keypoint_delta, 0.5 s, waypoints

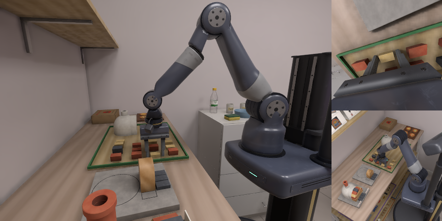R -48 315 597, 1 100 0, -99 1 -17, 52. Base. Camera 335, 0 22 98, 100 1 0

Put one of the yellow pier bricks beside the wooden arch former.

R501500500480500497516499503 B500500500
